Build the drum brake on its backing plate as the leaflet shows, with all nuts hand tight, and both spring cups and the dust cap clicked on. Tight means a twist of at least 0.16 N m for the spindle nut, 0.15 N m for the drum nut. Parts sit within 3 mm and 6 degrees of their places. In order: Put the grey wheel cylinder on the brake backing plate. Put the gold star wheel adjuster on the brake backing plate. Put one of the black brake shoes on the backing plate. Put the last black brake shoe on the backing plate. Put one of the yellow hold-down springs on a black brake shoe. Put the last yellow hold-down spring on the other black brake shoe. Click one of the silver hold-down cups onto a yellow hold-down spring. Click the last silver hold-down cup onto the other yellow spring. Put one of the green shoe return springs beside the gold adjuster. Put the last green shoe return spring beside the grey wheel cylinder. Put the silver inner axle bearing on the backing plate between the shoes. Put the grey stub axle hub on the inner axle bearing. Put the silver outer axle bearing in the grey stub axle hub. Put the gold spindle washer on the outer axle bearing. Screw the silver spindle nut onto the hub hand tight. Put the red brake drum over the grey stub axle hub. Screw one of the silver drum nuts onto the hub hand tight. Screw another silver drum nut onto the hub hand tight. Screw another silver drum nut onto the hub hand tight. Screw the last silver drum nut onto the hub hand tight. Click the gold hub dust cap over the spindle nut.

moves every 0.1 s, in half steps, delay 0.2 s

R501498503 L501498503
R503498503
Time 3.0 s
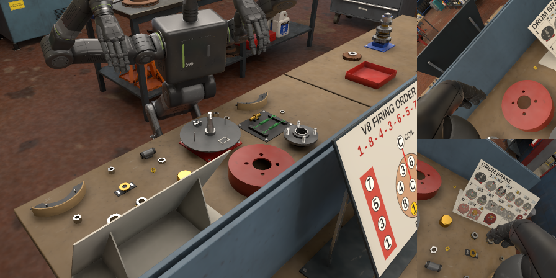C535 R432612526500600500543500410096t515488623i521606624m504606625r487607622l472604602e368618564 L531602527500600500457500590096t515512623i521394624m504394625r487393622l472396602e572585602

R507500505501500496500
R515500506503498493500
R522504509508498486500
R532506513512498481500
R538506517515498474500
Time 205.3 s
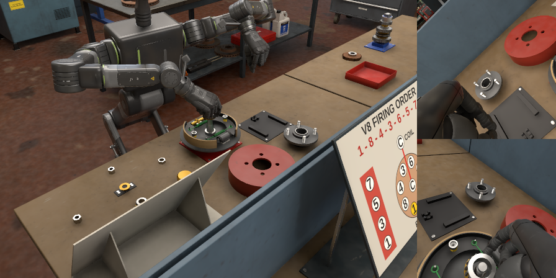C535 R502668532511593535595501470027t516517624i516573625m506544563r490543556l478542551e396616508 L545646577500600499444501583000t514463623i519451625m506456568r490459561l479460555e564619667

R497532501e505514498 Li500498500
R497516501e503508499 Li500498500
R497500501
hold
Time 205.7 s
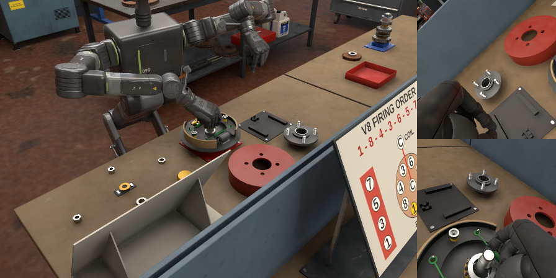C535 R502677532510593535595501470027t516517624i516573625m506544563r490543556l478542551e397620508 L545646577500600499444500583000t514463623i519451625m506456568r490459561l479460555e564619666

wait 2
R497498501
R497500501
R497504501
R497508501
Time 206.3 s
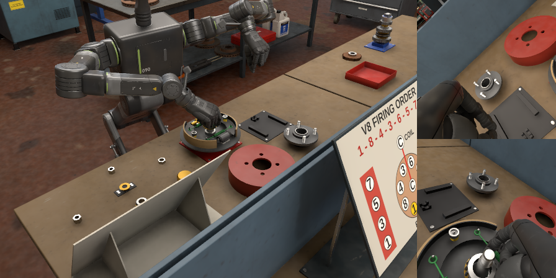C535 R502677532510593535595501470027t516517624i516573625m506544563r490543556l478542551e397620508 L545646577500600499444500583000t514463623i519451625m506456568r490459561l479460555e564619667

R497512501
R497512501
R497510501
R497508501
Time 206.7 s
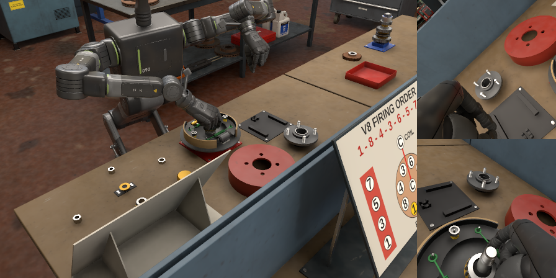C535 R502679532510593535595501470027t516517624i516574625m506544563r490543556l478542551e397620508 L545646577500600499444500583000t514463623i519451625m506456568r490459561l479460555e564619667

R497510501
R497510501
hold
hold
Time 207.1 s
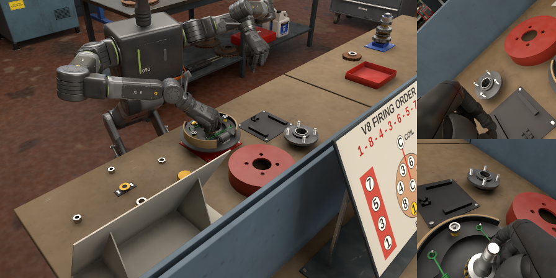C535 R502682532510593535595501470027t516517624i516574625m506544563r490543556l478542551e398622507 L545646577500600499444501583000t514463623i519451625m506456568r490459561l479460555e564618667

R497498501
hold
Li499499500
hold
Li500499500
hold
Rt501511498i501490498 Li500498500
Rt500502500i500498500 Li500498500
Rt500499500i500501500 Li500498500
Rt500499500i500501500 Li500498500
Rt500498500i500502500 Li500498500
Rt500498500i500502500 Li500498500
Rt500496500i500506500m500499503r500498502l500499502 Li500498500
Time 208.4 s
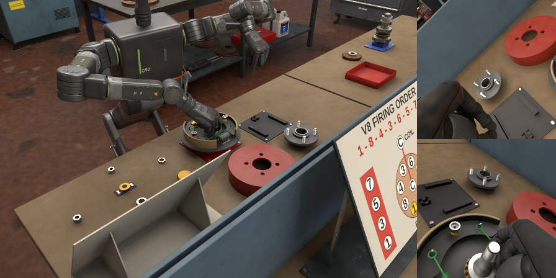C535 R502682532510593535595501470031t515514624i516576626m506544563r490543556l478542551e398622507 L545646577500600499444501583000t514463623i518452625m506456568r490459561l479460555e564619667

Rt500498500i500505500m500500506r500499504l500499503 Li500498500
Rm500500506r500498507l501498505 Li500498500
Rm500500506l501499503 Li500498500
R496494500m500499505r500500504l501498504 Li500498500
R496486500m500500504r500500502 Li500498500
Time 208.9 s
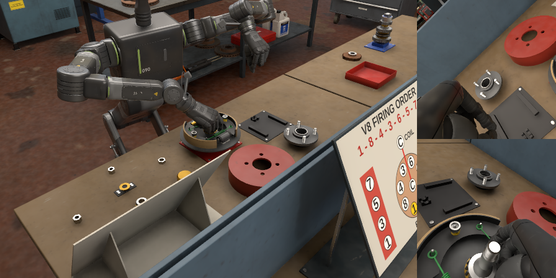C535 R502682532510593535595501470036t515512624i516581626m506544569r490541561l478540555e398622507 L545646577500600499444501583000t514463623i519452625m506456568r490459561l479460555e564619667

R497472501r500500502l501499503 Li500498500
R497454501r500500502 Li500498500
R498440499r500500502l500500501 Li500498500
R498428499r500499501 Li500498500
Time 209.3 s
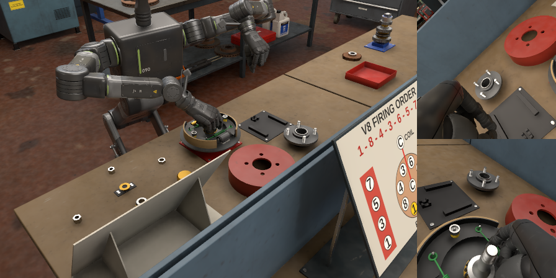C535 R502679532510593535595501470036t515512624i516581626m506544574r490541565l479539559e397621508 L545646577500600499444500583000t514463623i519452625m506456568r490459561l479460555e564619667

R498428499 Li500498500
R497440501e498474506 Li500498500
R497460501502500501500e500482504 Li500498500
Re501490503 Li500498500
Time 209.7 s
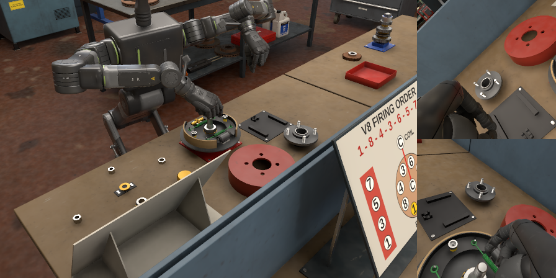C535 R502665532510593535595501470036t515512624i516582626m506544574r490540566l478539560e396616508 L545646577500600499444501583000t514463623i519452625m506456568r490459561l479460555e564618667

Li500498500
R497500501 Li500498500
Li500498500
Lt500498499i500497500
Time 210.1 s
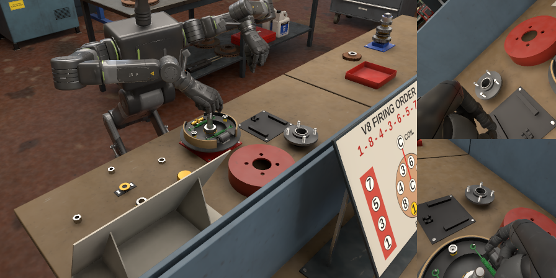C535 R502662532510593535595501470036t515512624i516582626m506544574r490540566l478539560e396614509 L545646577500600499444501583000t514463623i519452625m506456568r490459561l479460555e564618667

Lt507495499i499487503m500501503
Lt530482492i498454502m499499524r500503510l500500502
Lt543469480i502427490m497466553r497487545l500500523
Lt538458467i508422473m497411543r492440557l492475547
Lt513454459i510447470m499395506r492396523l481431536
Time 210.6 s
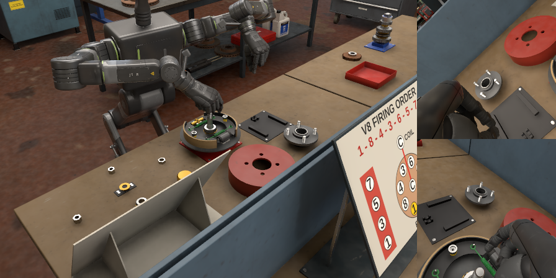C535 R502662532510593535595501470036t515512624i516582626m506544574r490540566l478539560e396614509 L545646577500600499444500583000t526457622i518437628m506458576r490460563l479460555e564618667

Lt499466469m501427479r496416495l479423508
Lt494481481m501481489r500460482l486453489
Lt497495495i498503504r500490491l497483489
Lt499509506i491531523m499531516r500512508l501500500
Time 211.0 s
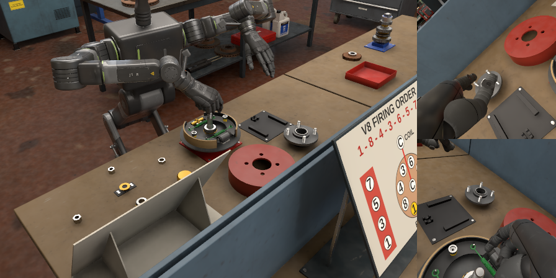C535 R502662532510593535595501470036t515512624i516582626m506544574r490540566l478539560e396614509 L545646577500600499444500583033t560405579i527359600m504354610r482369610l461399601e564618667

Lt493524513i489564529m500579506r503558516l505527512
Lt482538511i494580518m502591473r506592489l514566501
Lt469544500i498557505m503565454r507578456l517569472
Lt475532495i501529497m502524463r503538452l511544457
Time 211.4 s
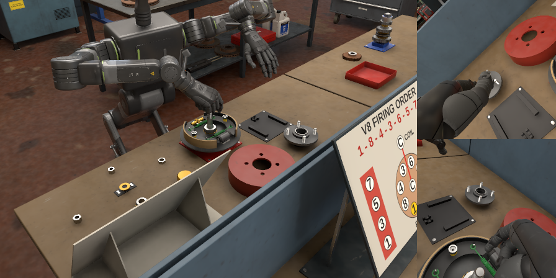C535 R502662532510593535595501470036t515512624i516582626m506544574r490540566l478539560e396614509 L545646577500600499444501583004t554409582i518389622m503392625r483383616l460392597e564618667

Lt485518496i500508498m501505486r501507475l507512471
Lt494505498i500504499m500501494r500500491
R496498500 L498498499t498502499i500504499m500500496r500500495l501500496
R481494494497504501500 L509506488498498499500t498502499
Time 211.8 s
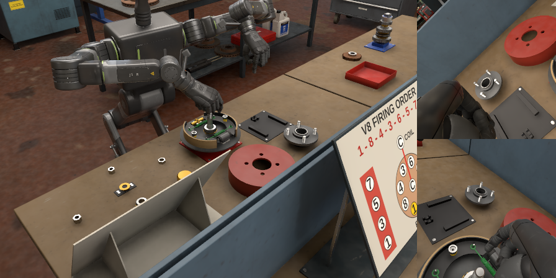C535 R502662532510593535595501470036t515512624i516582626m506544574r490540566l478539560e396614509 L545646577500600499444501583000t525453582i517448626m506457579r490460571l477462564e564618667

R462490487496510505500 L524518471496496499500
R436482477493518508500 L543532451493494497500t498501499
R418478469489522511500e430466513 L558542435491492496500i500501500
R405474464487526512500e422466518 L566548427489490496500
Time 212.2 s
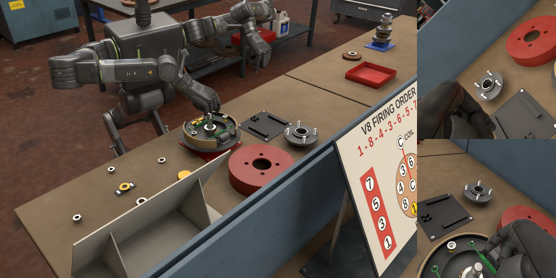C535 R499661531510594534594502467036t515512624i516582626m506544574r490540566l478539560e393613509 L547648574500600498443502582000t522456581i517451625m506457575r490460566l478462560e564619666

R403474463487528512500e425472522 L568550426489490496500
R401474463487528512500e421478525 L569552424487490495500
R401472463487528512500 L572552423487490495500
R400474464487528512500 L569550424487490495500
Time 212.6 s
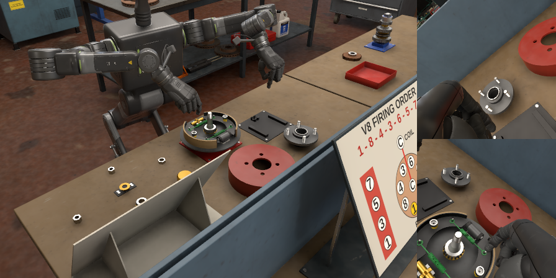C535 R482657524508597525587505451036t515512624i516582626m506544574r490540566l478539560e378607512 L560657560502600492438508578000t521456580i517452625m506457575r490460566l478462560e566622659

R400474464487528512500 L571550425487490495500e503518445
R401474463487530510500 L568552426486490497500e501518444
R401474463486530509500 L567554430486490497500e499522444
R403474463486528509500 L550550445491492496500e498526452
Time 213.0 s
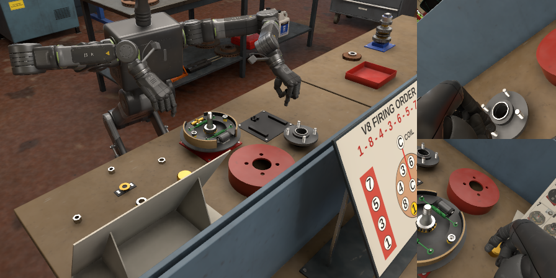C535 R462652516505599514575506434036t515512624i516582626m506544574r490540566l478539560e362606518 L574668545506599485434515573000t521456580i517452625m506457575r490460566l478462560e567626649

R408476467486526507500 L533544466493496497500e498522467
R424480474489522506500 L515526484
R443486481491518505500 L506510496
R468490489494510504500
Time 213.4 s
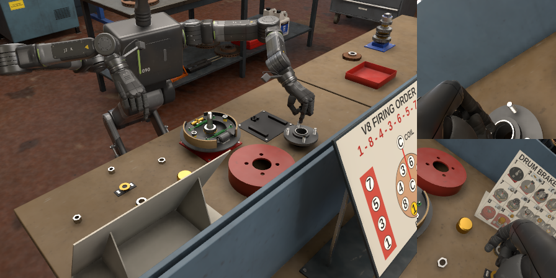C535 R443648508502600504560502420036t515512624i516582626m506544574r490540566l478539560e348609524 L585679533508598480431520569000t521456580i517452625m506457575r490460566l478462560e566630639

hold
hold
hold
R499498502
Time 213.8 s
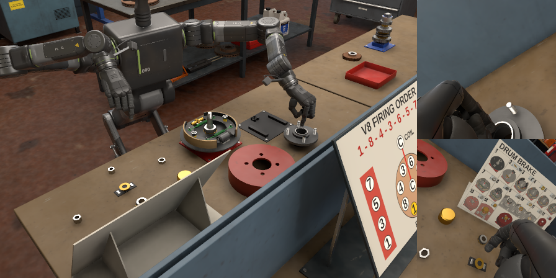C535 R435646505501600500554500416036t515512624i516582626m506544574r490540566l478539560e343611526 L586680532508597479430521569000t521456580i517452625m506457575r490460566l478462560e566631639

hold
hold
L497496501
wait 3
L499512502500498500500
L499526502
L499536502
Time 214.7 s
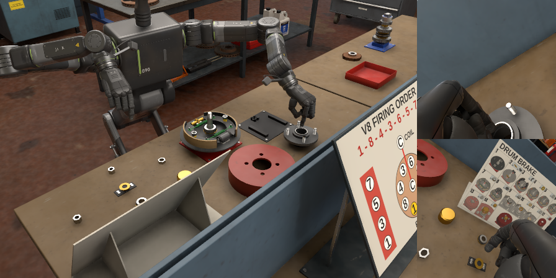C535 R436646505500600500554500416036t515512624i516582626m506544574r490540566l478539560e344611526 L586680532508597479430521569000t521456580i517452625m506457575r490460566l478462560e566631639

R501498503 L501536503500498500500
L501534503
L503532503
L514520508
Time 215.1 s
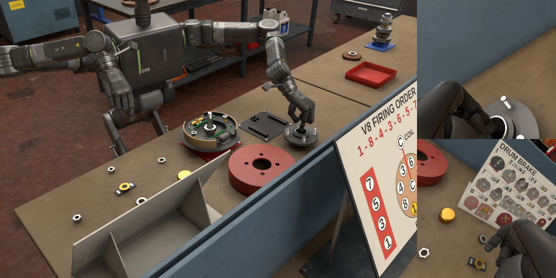C535 R436646505500600500554500416036t515512624i516582626m506544574r490540566l478539560e344611526 L586686532509597479430521568000t521456580i517452625m506457575r490460566l478462560e566634638

L525510512
L534500518
L534498518e501494513
L539498522e501492513
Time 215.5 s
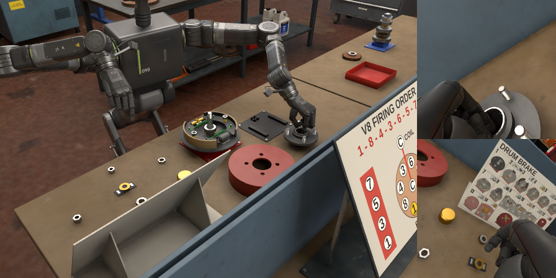C535 R436646505500600500554500416036t515512624i516582626m506544574r490540566l478539560e344611526 L588691533509597479429521567000t521456580i517453624m506457575r490460566l478462560e566636639

L539498522i499496502
L528496516i499495502
L517492511
L507478505i499495502
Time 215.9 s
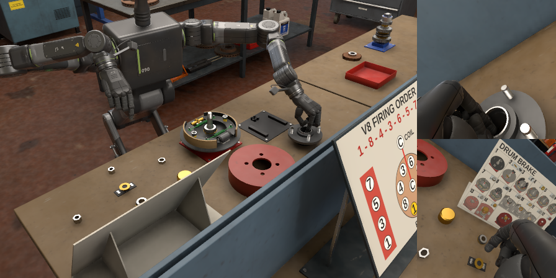C535 R435646505500600500554500416036t515512624i516582626m506544574r490540566l478539560e344611526 L594691536508597479430521568000t521456580i518456623m506457575r490460566l478462560e567635641

L505466504i499494502
L501458503
L499460504
L499460502
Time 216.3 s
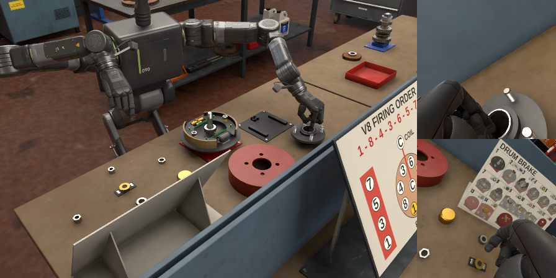C535 R436646505500600500554500416036t515512624i516582626m506544574r490540566l478539560e344611526 L596688537509597479429521568000t521456580i517452624m506457575r490460566l478462560e567634642

L499466502i500501500
L499478502i500503499
hold
hold
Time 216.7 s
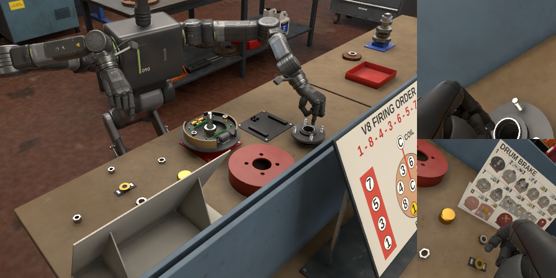C535 R436646505500600500554500416036t515512624i516582626m506544574r490540566l478539560e344611526 L596681537509597479429521567000t521456580i517449625m506457575r490460566l478462560e567632643

Li500501500
hold
L497488501
L497474501
L499462502
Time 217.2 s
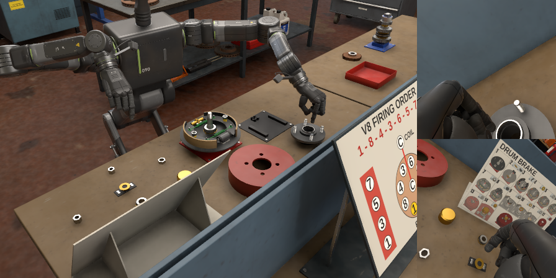C535 R436646505500600500554500416036t515512624i516582626m506544574r490540566l478539560e344611526 L596680537509597479429521567000t521456580i517452624m506457575r490460566l478462560e567631643

L499460502
L499468502e499480497
Le499488502
L499494502
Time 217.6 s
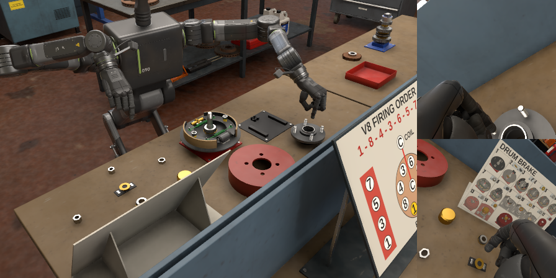C535 R436646505500600500554500416036t515512624i516582626m506544574r490540566l478539560e344611526 L596674537509597479429521567000t521456580i517453624m506457575r490460566l478462560e567629643

hold
hold
B500501500
B501508500
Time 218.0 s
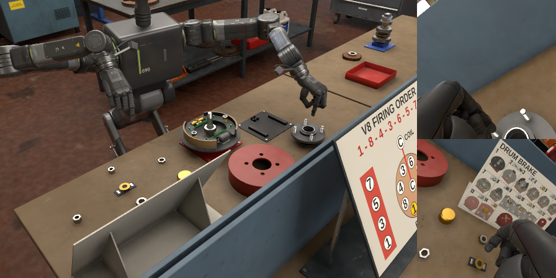C535 R436646505500600500554500416036t515512624i516582626m506544574r490540566l478539560e344611526 L596673537509597479429521567000t521456580i517453624m506457575r490460566l478462560e567628643

B502522500
B504537500
B505549500
R510494508 B506555501
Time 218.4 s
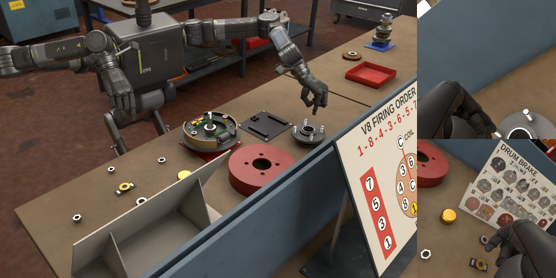C535 R438646506501600500554500416036t515512624i516582626m506544574r490540566l478539560e347611528 L598672538509597479429521568000t521456580i517453624m506457575r490460566l478462560e570628645

B506556501
B505551500
B504541500
B503527500
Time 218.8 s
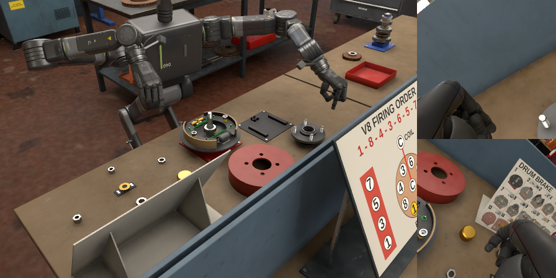C535 R460646517500600500554500416036t515512624i516582626m506544574r490540566l478539560e367611538 L620673550508597479429521567000t521456580i517453624m506457575r490460566l478462560e590628655

B501512500
hold
hold
hold
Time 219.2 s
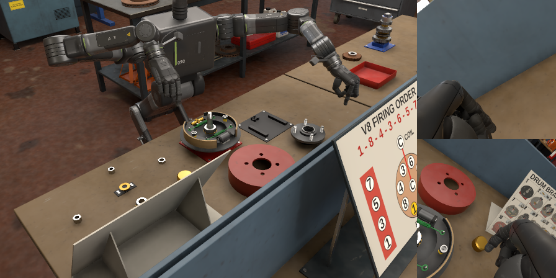C535 R471646523500600500554500416036t515512624i516582626m506544574r490540566l478539560e378611544 L631673555508597479429521567000t521456580i517453624m506457575r490460566l478462560e601628661

L505502504500500500500
hold
hold
hold
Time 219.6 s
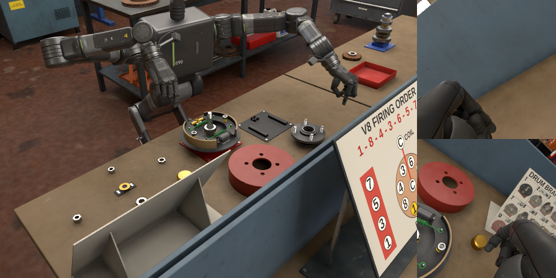C535 R469646522500600500554500416036t515512624i516582626m506544574r490540566l478539560e378611544 L630672555509597479429521567000t521456580i517453624m506457575r490460566l478462560e600628661

hold
hold
hold
hold
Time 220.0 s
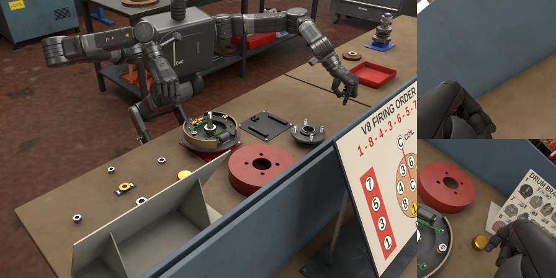C535 R470646522500600500554500416036t515512624i516582626m506544574r490540566l478539560e378611544 L630673555509597479429521568000t521456580i517453624m506457575r490460566l478462560e601628661

Lt500500507i499490502
Lt498507528i497476505
Lt495531542i496456502
Lt495553533i499455499l501499499
Lt497547514i501463495
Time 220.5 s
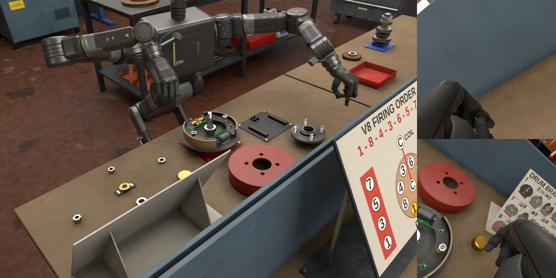C535 R470646522500600500554500416036t515512624i516582626m506544574r490540566l478539560e378611544 L630673555509597479429521568000t520459599i516439628m506457575r490460566l478462560e601628661

Lt499524501i501479495
Lt500508498
Lt500504499
hold
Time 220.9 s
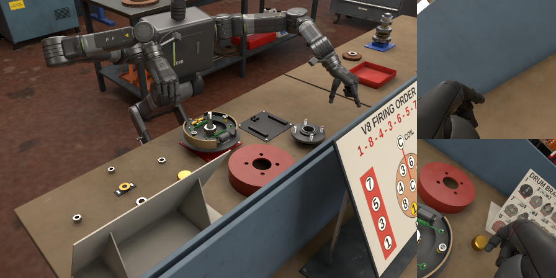C535 R470646522500600500554500416036t515512624i516582626m506544574r490540566l478539560e378611544 L630673555509597479429521568067t515509624i515398625m506457575r490460566l478461559e601628661

hold
R521506502501500496500t500503500i500497500 L496498500499500504500t500492501i500502500
R549514500505498493500t500506500i500494500 L492500499498502506500t500488501i500508500
R580524500509498488500t500502500i500498500 L488504497496504509500t500488501i500509500
R597530500512498487500t500506499i500494499 L484506496496504511500t500488500i500507499
